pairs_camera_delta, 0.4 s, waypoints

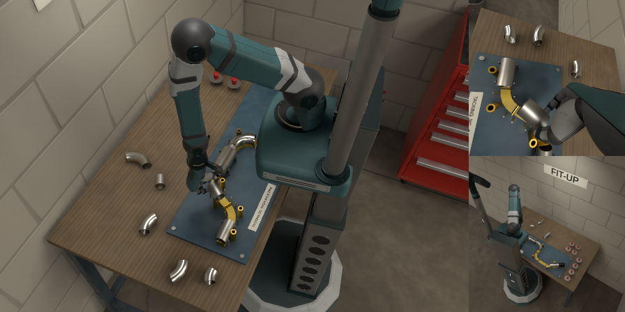R -77 99 1420, 52 26 81, -71 66 25, 18, tips 15 23 124, 15 68 125, 7 44 63. Base. Camera 2162, 0 -60 -80

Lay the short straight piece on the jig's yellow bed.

position x=+20 y=+4 z=+21 rotation rx=+0.1 ry=-4.9 rz=-6.7 grip=-14 thumb thumb_x=+2 thumb_y=+26 thumb_z=-8 index index_x=+4 index_y=-24 index_z=-8 middle middle_x=+0 middle_y=+0 middle_z=+0 | base forward=+0 left=+0 turn_left=+0.0
